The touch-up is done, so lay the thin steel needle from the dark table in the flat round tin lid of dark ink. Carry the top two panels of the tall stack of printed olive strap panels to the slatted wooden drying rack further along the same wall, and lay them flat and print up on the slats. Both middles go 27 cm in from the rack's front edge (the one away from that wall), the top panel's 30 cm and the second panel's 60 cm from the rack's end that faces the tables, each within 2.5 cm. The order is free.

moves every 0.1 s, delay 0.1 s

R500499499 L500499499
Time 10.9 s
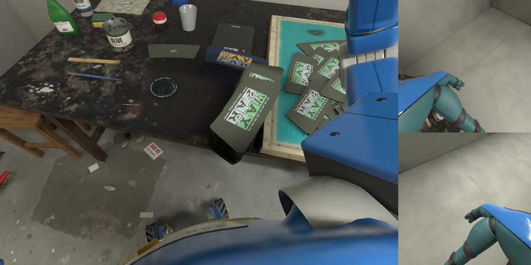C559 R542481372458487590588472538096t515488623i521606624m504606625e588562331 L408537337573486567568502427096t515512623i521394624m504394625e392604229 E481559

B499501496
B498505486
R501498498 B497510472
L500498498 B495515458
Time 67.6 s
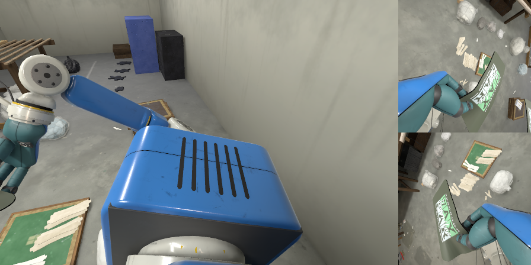C536 R415563295494525403466591525000t515539624i521553625m504552624e486582359 L409562196505524597540411520000t515461624i521449626m504447625e479530098 E414536

B496425500
B497424499
B496424499
B496423499
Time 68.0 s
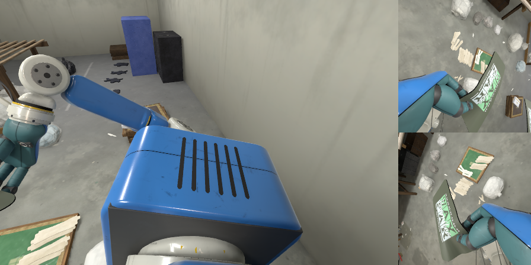C536 R415563295494525403466591525000t515539624i521553625m504552624e486582359 L409562196505524597540411520000t515461624i521449626m504447625e479530098 E414536

B496423500
B496424500
B496424499
B496424499
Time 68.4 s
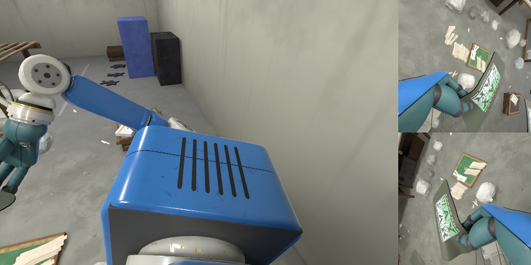C536 R415563295494525403466591525000t515539624i521553625m504552624e486582359 L409562196505524597540411520000t515461624i521449626m504447625e479530097 E414536

B496424500
B496426500
B496426499
B496428499
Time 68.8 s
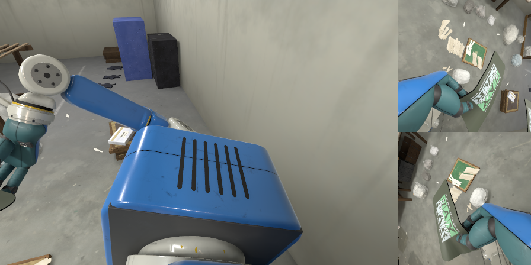C536 R415563295494525403466591525000t515539624i521553625m504552624e486582359 L409562196505524597540411520000t515461624i521449626m504447625e479530098 E414536

B497428499
B497431500
B497432500
B496434499
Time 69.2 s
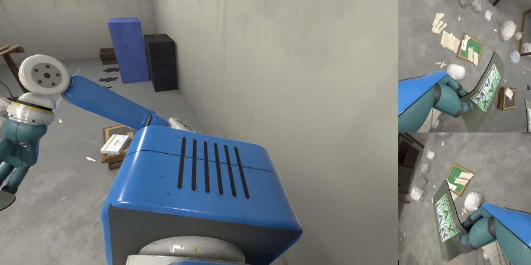C536 R415563295494525403466591525000t515539624i521553625m504552624e486582359 L409562196505524597540411520000t515461624i521449626m504447625e479530097 E414536

B496435499
B497438500
B497440500
B497444499
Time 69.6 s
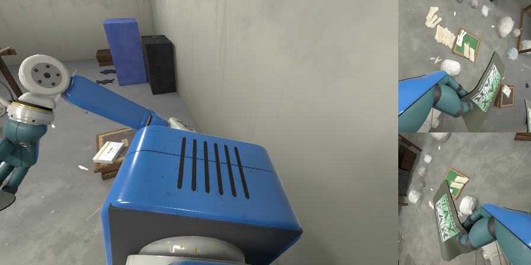C536 R415563295494525403466591525000t515539624i521553625m504552624e486582359 L409562196505524597540411520000t515461624i521449626m504447625e479530097 E414536

B497446499
B498448500
B498451500
B498454500
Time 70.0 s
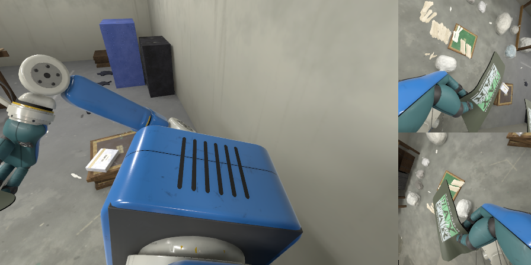C536 R415563295494525403466591525000t515539624i521553625m504552624e486582359 L409562196505524597540411520000t515461624i521449626m504447625e479530097 E414536

Rm501496498 B497457500
B498460500
B498463499
B498467499
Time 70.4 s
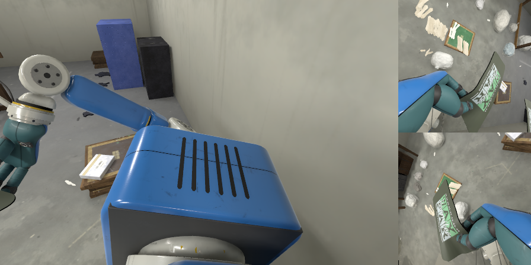C536 R415563295494524403466591525000t515539624i521553625m504552624e486582358 L409562196505524597540411520000t515461624i521449626m504447625e479530097 E414536

B498470500
B499474500
B499477500
B499481500
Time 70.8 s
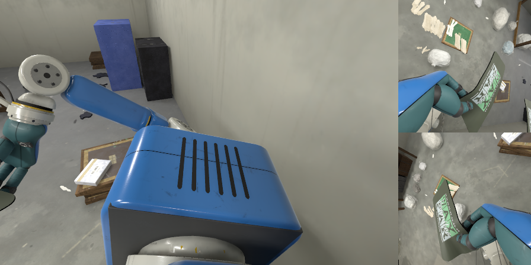C536 R415563294494524403466591525000t515539624i521553625m504552624e486582358 L409562196505524597540411520000t515461624i521449626m504447625e479530097 E414536

B499485500
B500488500
B500492500
hold
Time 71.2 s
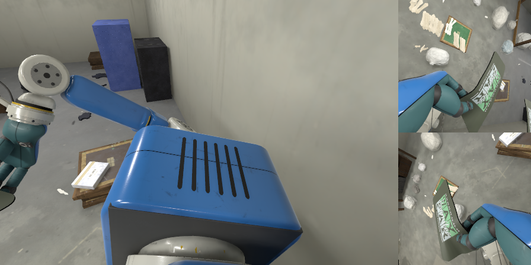C536 R415563294494524403466591525000t515539624i521553625m504552624e486582358 L409562196505524597540411520000t515461624i521449626m504447625e479530097 E414536

B501497500
B505492500
B511485500
B517477499
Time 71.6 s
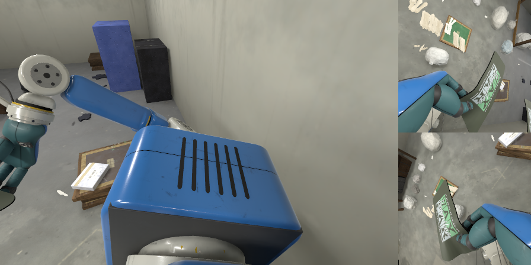C535 R415563295494525403466591526000t515539624i521553625m504552624e485582360 L409562196504524597540411520000t515461624i521449626m504447625e479530099 E414536

B523469499
B528462500
B532456500
B535452499
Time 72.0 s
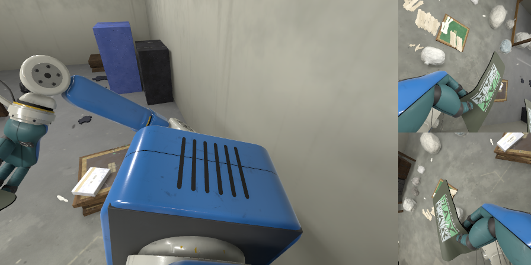C535 R415563296494525403466591526000t515539624i521553625m504552624e486583360 L409563197505524597540411520000t515461624i521449626m504447625e478531099 E414536

Lt503487495 B538449499
B541446499
B541445499
B540445499
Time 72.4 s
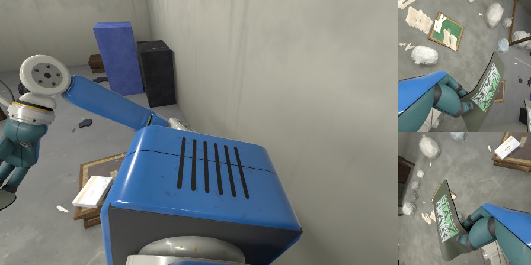C536 R415563295494525403466591525000t515539624i521553625m504552624e485583360 L409562196505524597540411520000t515461624i521449626m504447625e479530098 E414536

B540445499
B539448499
B536452499
B532456499
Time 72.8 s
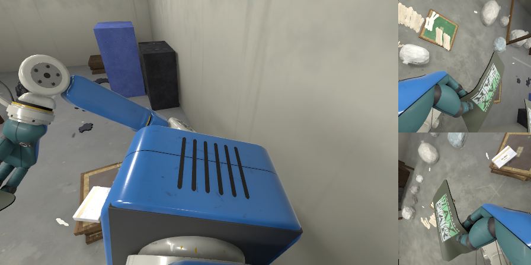C536 R415563295494525403466591525000t515539624i521553625m504552624e486582359 L409562196505524597540411520000t516461624i521449626m504447625e479530097 E414536

B527462500
B523469500
B518476499
B512484499
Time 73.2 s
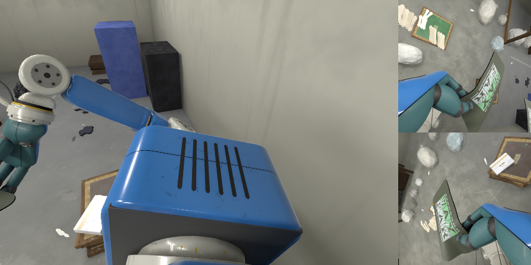C536 R415563294494524403466591525000t515539624i521553625m504552624e486582358 L409562195505524597540411521000t516461624i521449626m504447625e480530096 E414536

B506492500
hold
hold
hold
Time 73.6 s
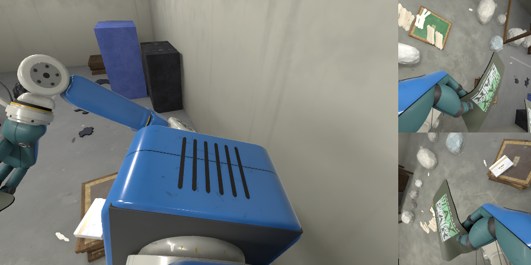C536 R416563294494524403466591525000t515539624i521553625m504552624e486582358 L409562195505524597540411521000t516461624i521449626m504447625e480529096 E414536

hold
hold
hold
hold
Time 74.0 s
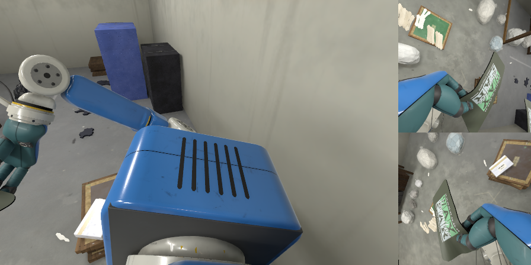C536 R415563295494525403466591525000t515539624i521553625m504552624e486582359 L409562196505524597540411520000t516461624i521449626m504447625e479530098 E414536

Rt501511496
hold
hold
E503500
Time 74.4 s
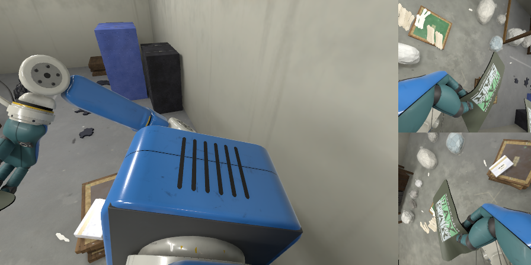C536 R415563295494525403466591525000t515539624i521553625m504552624e486582359 L409562196505524597540411520000t516461624i521449626m504447625e479530098 E414536

E517503
E542508
E574513
E605519
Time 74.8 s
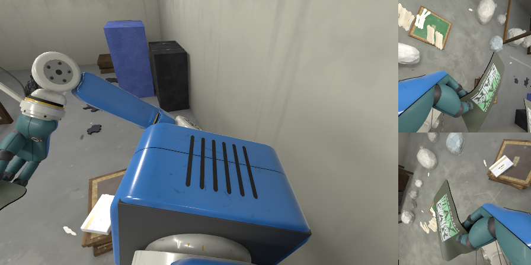C536 R420563300488525404468591527000t516539624i521553625m505552624e494582360 L407562202511524596541411518000t516461624i521449626m504447625e471530099 E418537

Lt501487496 E631523
E648527
E655528
E651527
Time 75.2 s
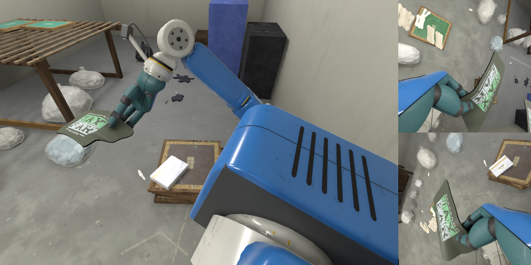C542 R465561333442525422485591539000t516539624i521553625m505552624e559580349 L406560253556524579545411495000t515461624i521449626m504447625e412528132 E447542

E638525
E615521
E585515
E550509
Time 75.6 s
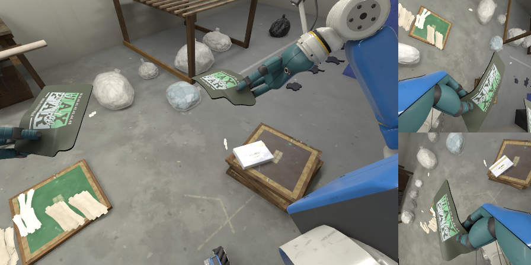C548 R532559337408525470511591541000t516539624i521553625m505552624e617578296 L438558306592524532534411470000t515461624i521449626m504447625e373526204 E482548

hold
hold
hold
hold
